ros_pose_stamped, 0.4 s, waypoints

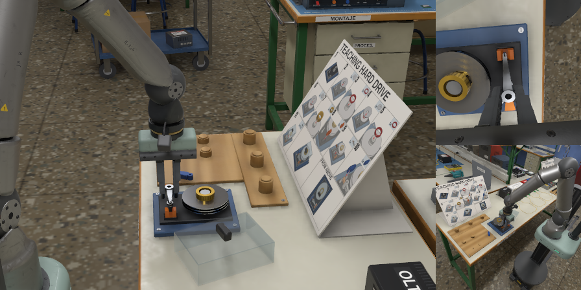R 305 -289 55, 0 0 -100, -1 100 0, 17. Camera -778 -271 712, 88 -10 -46, -11 -99 0
pose: {position: {x: 0.3054, y: -0.2893, z: 0.0551}, orientation: {x: -0.004, y: 1.000, z: 0.000, w: 0.000}}
gripper: {position: 0.0169}

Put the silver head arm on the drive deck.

pose: {position: {x: 0.3045, y: -0.2885, z: 0.0443}, orientation: {x: -0.005, y: 1.000, z: -0.001, w: 0.000}}
gripper: {position: 0.0102}
